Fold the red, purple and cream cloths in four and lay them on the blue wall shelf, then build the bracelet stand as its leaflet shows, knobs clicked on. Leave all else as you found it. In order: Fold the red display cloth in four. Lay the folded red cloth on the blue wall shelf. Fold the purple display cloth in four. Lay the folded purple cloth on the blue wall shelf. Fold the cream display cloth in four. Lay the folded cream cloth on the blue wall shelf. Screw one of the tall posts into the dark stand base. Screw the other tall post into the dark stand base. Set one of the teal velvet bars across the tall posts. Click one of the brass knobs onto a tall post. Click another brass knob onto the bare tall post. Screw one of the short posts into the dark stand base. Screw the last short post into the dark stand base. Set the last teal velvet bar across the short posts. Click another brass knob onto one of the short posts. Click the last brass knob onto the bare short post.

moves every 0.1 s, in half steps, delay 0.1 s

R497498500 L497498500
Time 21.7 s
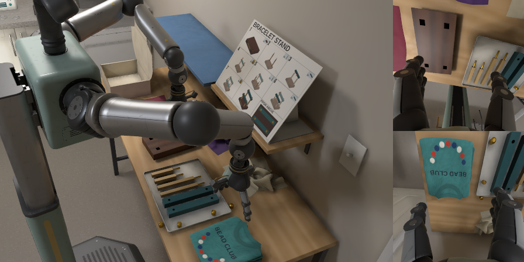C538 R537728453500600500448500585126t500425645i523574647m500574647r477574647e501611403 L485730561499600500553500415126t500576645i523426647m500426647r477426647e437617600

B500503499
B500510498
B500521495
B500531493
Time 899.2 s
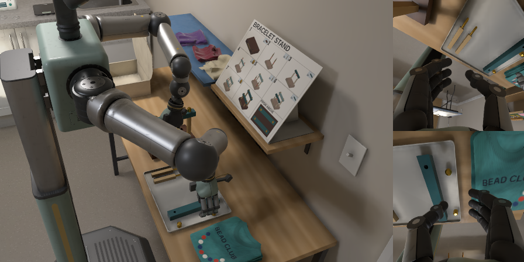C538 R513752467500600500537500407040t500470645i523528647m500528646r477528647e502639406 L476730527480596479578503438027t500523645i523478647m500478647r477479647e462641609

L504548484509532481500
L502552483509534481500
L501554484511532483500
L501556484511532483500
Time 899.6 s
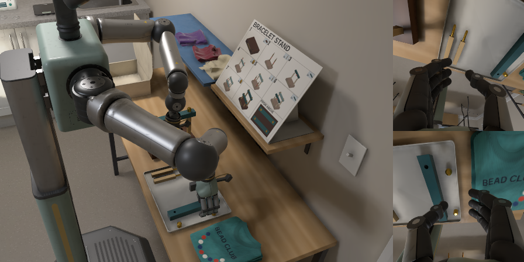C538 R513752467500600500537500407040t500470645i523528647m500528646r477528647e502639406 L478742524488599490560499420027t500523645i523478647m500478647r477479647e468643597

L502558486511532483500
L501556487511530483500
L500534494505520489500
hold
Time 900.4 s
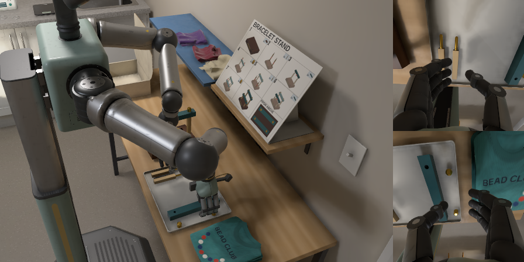C538 R513752467500600500537500407040t500470645i523528647m500528646r477528647e503639406 L479754521500600499540500408027t500523645i523478647m500478647r477479647e471648585

hold
hold
L497498503501500499500
hold
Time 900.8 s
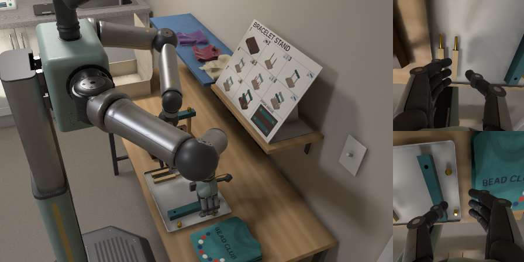C538 R513752467500600500537500407040t500470645i523528647m500528646r477528647e503639406 L479754521500600500540500408027t500523645i523478647m500478647r477479647e471648585

L496500502500500500500
L497500500
hold
L497500503
L497504503
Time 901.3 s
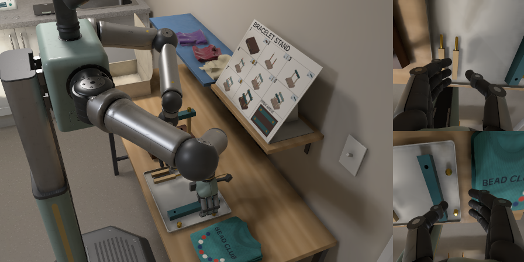C538 R513752467500600500537500407040t500470645i523528647m500528646r477528647e503639406 L479754521500600500540500408027t500523645i523478647m500478647r477479647e471648585

L496510504
L494514503
L495518506
L495520506
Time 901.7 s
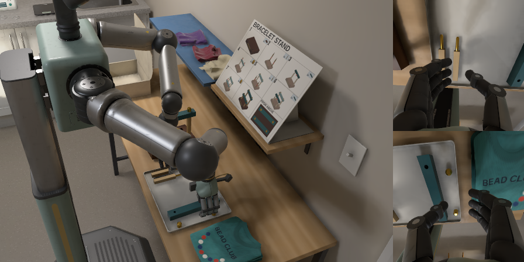C538 R513752467500600500537500407040t500470645i523528647m500528646r477528647e503639406 L478757522500600500540500408027t500523645i523478647m500478647r477479647e470649585

L495522506
L496522504
L496522504
L496522502
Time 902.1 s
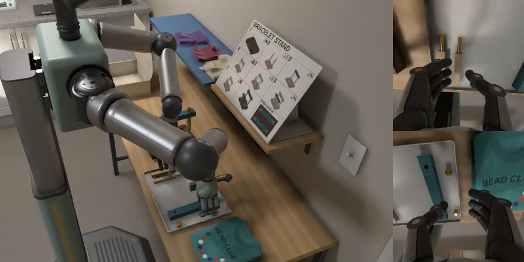C538 R513752467500600500537500407040t500470645i523528647m500528646r477528647e503639406 L478762523500600500540500408027t500523645i523478647m500478647r477479647e470652585

L496522502
L497522500
L497522500
L497520500
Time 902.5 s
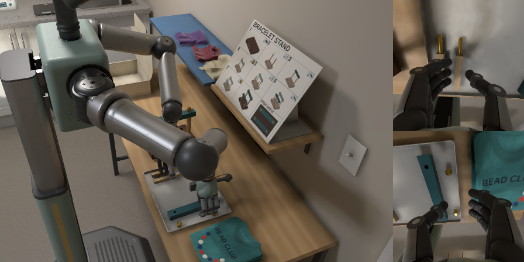C538 R513752467500600500537500407040t500470645i523528647m500528646r477528647e503639406 L478767523500600500540500408027t500523645i523478647m500478647r477479647e469655584

L499516501
L499512501
hold
L497502500
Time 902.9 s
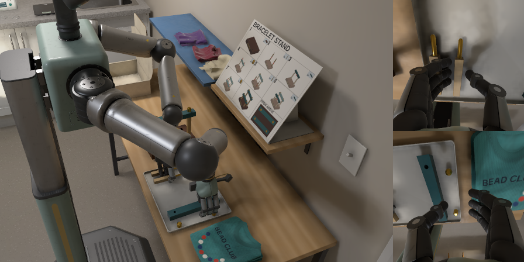C538 R513752467500600500537500407040t500470645i523528647m500528646r477528647e503639406 L478771523500600500540500408027t500523645i523478647m500479647r477479647e469658583

hold
hold
Lr500499500
L497502500
hold
hold
L494502500
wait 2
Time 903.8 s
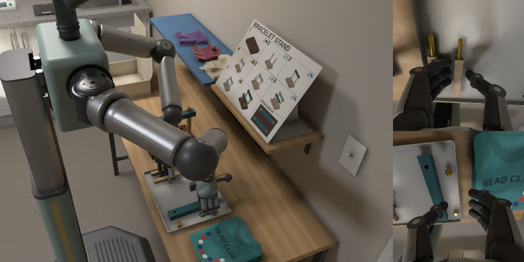C538 R513752467500600500537500407040t500470645i523528647m500528646r477528647e503639406 L478771523500600500540500408027t500523645i523478647m500479647r477479646e469658583

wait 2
Lt500497500i500504500m500503500r500503500
Lt500496500i500505500m500505500r500505500
Lt500496500i500505500
Lt500496500i500505500m500505500r500505500
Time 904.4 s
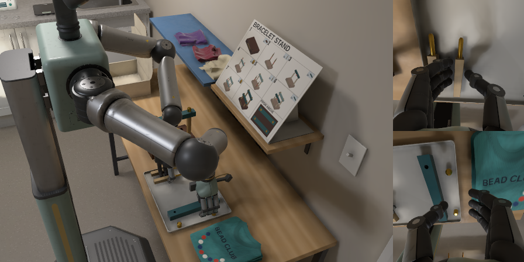C538 R513752467500600500537500407040t500470645i523528647m500528646r477528647e503639406 L477771523500600500540500408021t500520645i523482647m500481646r477482646e469658583

Lt500496500i500505500m500505500r500505500
Lt500496500i500505500m500505500
Lt500496500i500505500m500505500r500505500
L499502501t500501500i500501500m500502500r500500501
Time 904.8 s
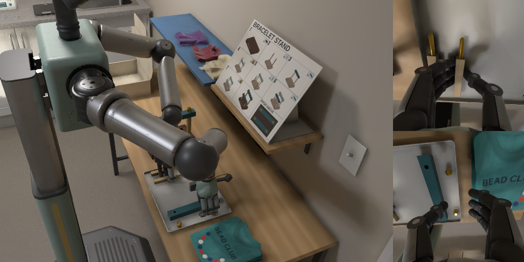C538 R513752467500600500537500407040t500470645i523528647m500528646r477528647e503639406 L477771523500600500540500408014t500518645i523486647m500486647r477486647e469658583

Lt500491496i500504498m500504498r500504498
Lt500481491i500509496m500509496r500509496
Lt500474487i500513495m500512495r500513495
Lt500476488i500512495m500512495r500512495
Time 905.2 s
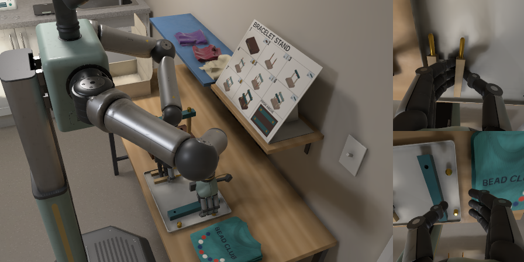C538 R513752467500600500537500407040t500470645i523528647m500528646r477528647e503639406 L477771523500600500540500408011t500516644i523488646m500487646r477487646e469658583

Li500513495r500513495
Lm500513495
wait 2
L497498500
L497494500
L499486501
L499480501
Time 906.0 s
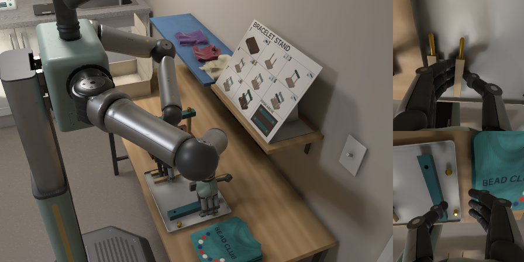C538 R513752467500600500537500407040t500470645i523528647m500528646r477528647e503639406 L477771523500600500540500408010t500515644i523487646m500487646r477487646e469658583

L497476500
L497472500
L497474503
L499478501
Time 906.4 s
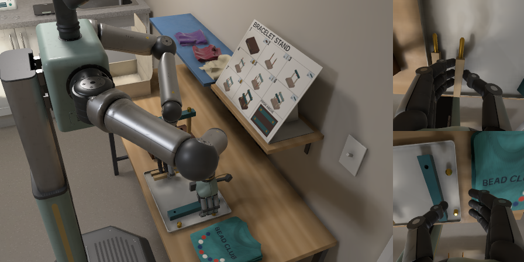C538 R513752467500600500537500407040t500470645i523528647m500528646r477528647e503639406 L477765523500600500540500408010t500515644i523487646m500487646r477487646e469655584

L499484501
L499490501
hold
hold
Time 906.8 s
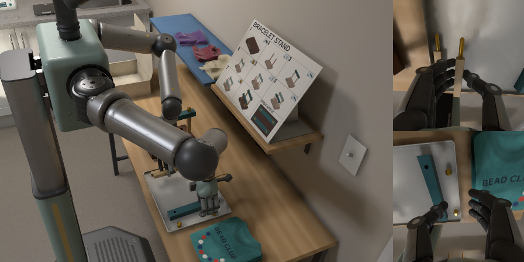C538 R513752467500600500537500407040t500470645i523528647m500528646r477528647e503639406 L477763523500600500540500408010t500515644i523487646m500487646r477487646e470653585

hold
L497472503496484504500
L497448506492470512500
L499438507490464513500e494474541
L496442507489464512500e493476540
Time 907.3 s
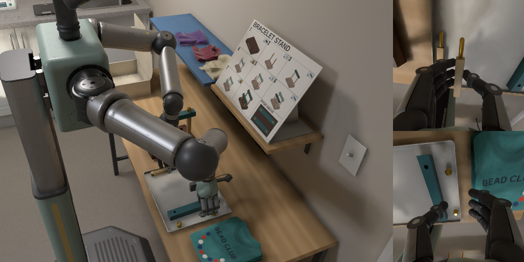C538 R513752467500600500537500407040t500470645i523528647m500528646r477528647e503639406 L477757523496600497550499413010t500515644i523487646m500487646r477487646e469651589

L497442506489464512500
L499442507489464514500
L497446509489466514500
L496448510491466516500
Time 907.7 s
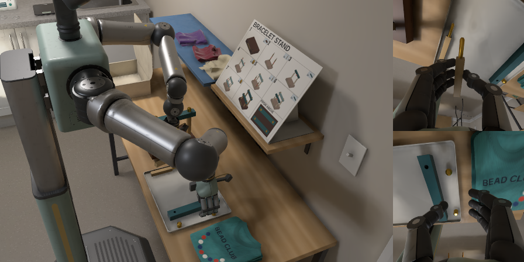C538 R513752467500600500537500407040t500470645i523528647m500528646r477528647e502639406 L477745524489599487571499430010t500515644i523487646m500487646r477487646e467646599

L495450511492466517500
L495452511492466514500
L493452513492466514500
L492454514492466517500
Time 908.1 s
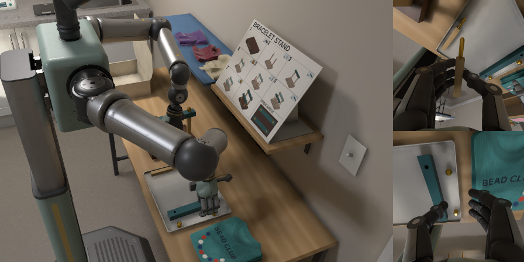C538 R513752467500600500537500407040t500470645i523528647m500528646r477528647e502639406 L477734526483596477587504451010t500515644i523487646m500487646r477487646e463644608

L492456514492466517500
L493458516492466517500
L493460516492466520500
L491460516492466520500
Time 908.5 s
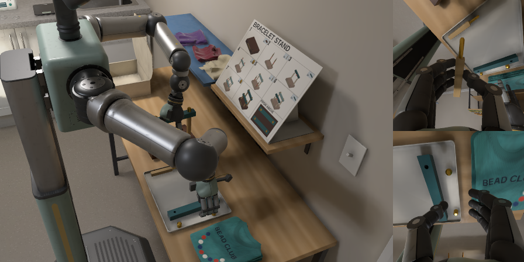C538 R513752467500600500537500407040t500470645i523528647m500528646r477528647e502639406 L476724529478592466596513474010t500515644i523487646m500487646r477487646e457644617

L491462519493466519500
L491464522493468519500
L489464523492468520500
L488462524492468520500
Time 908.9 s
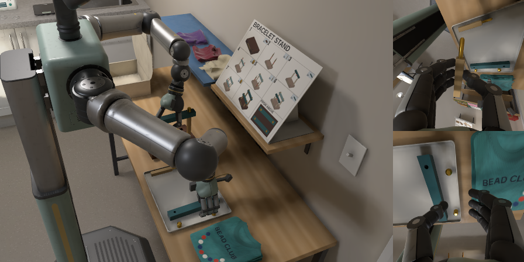C538 R513752467500600500537500407040t500470645i523528647m500528646r477528647e502639406 L474716532475586456596527498010t500515644i523487646m500487646r477487646e451645625

L487464526494468521500
L485464530494470521500
L485466530492470523500
L484470532492468523500
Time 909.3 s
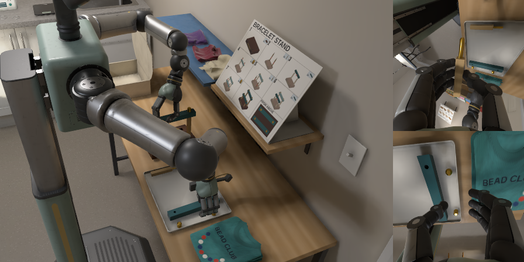C538 R513752467500600500537500407040t500470645i523528647m500528646r477528647e502639406 L472708538474580445589542519010t500515644i523487646m500487646r477487646e442646633

L484476532492468523500
L485478533494470524500e453504530
L484482532494472524500e456502527
L484486532492472523500t500478489m500513494r500513494
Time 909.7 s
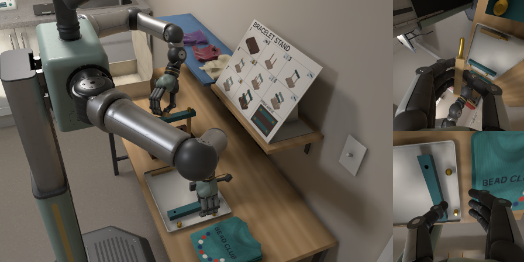C538 R513752467500600500537500407040t500470645i523528647m500528646r477528647e502639406 L469702544475572435574558536010t500515644i523487646m500487646r477487646e431648641

L484488532491470524500
L485488530492472523500
L489494520498484514500
hold
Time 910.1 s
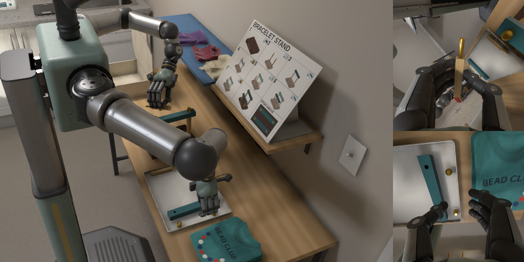C538 R513752467500600500537500407040t500470645i523528647m500528646r477528647e502639406 L466699551478564426553571546010t500515644i523487646m500488646r477488646e419650646

L499500499500500500500
hold
L496498502499498501500
L489496514496488510500
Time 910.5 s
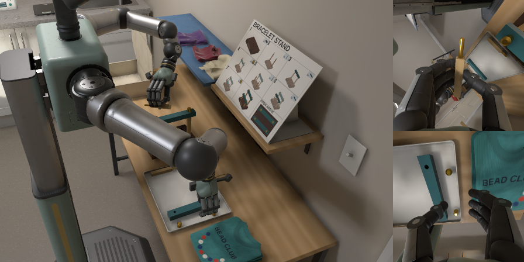C538 R514752467500600500537500407040t500470645i523528647m500528646r477528647e502639406 L466699552479563426550572547010t500515644i523487646m500488646r477488646e418650647

L484494529492478520500
L483494536492474526500
L483496539491472527500
L484496537491472527500
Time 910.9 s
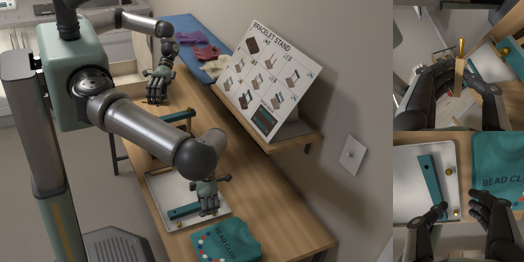C538 R513752467500600500537500407040t500470645i523528647m500528646r477528647e502639406 L464698557481557420534580550010t500515644i523487646m500488646r477488646e410651650

L484496534491474527500
L484498534491474527500
L486498536491474527500
L486498536490474529500
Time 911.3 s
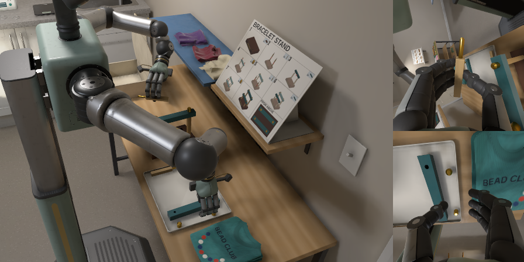C538 R513752467500600500537500407040t500470645i523528647m500528646r477528647e502639406 L461698564488549413507587548010t500515644i523487646m500488646r477488646e397652652

L484498534490476529500
L485502533490476529500
L487504532488476527500
L485508530488476527500
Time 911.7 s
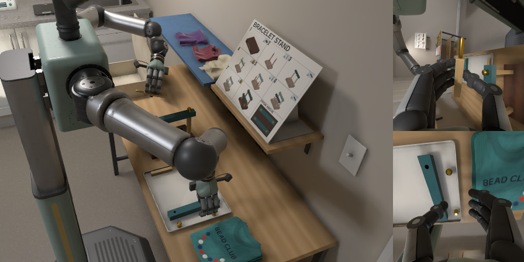C538 R513752467500600500537500407040t500470645i523528647m500528646r477528647e502639406 L458697572495540408479589540010t500515644i523487646m500488646r477488646e387651653

L485510530488478530500
L488514530488478530500
L490518529487478529500
L490526529487478529500
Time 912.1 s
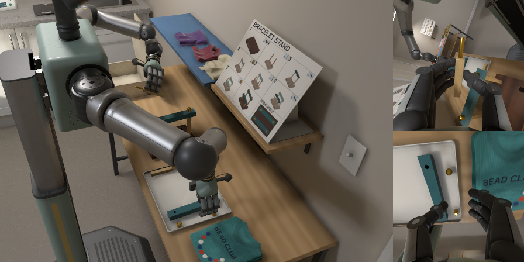C538 R513752467500600500537500407040t500470645i523528647m500528646r477528647e502639406 L456700579504531405453585526010t500515644i523487646m500488646r477488646e378651652

L488532530487478529500
L491538527485478530500
L495540523485480530500
L498538517484480529500
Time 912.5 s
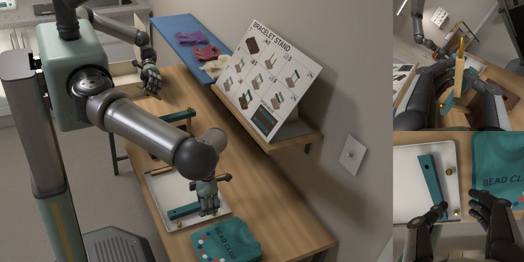C538 R513752468500600500537500407040t500470645i523528647m500528646r477528647e502639406 L454706585514523404433574508010t500515644i523487646m500488646r477488646e372651652

L500538511484480529500
L503538508484480529500
L507540507484482529500
L512542508483482530500e507524496
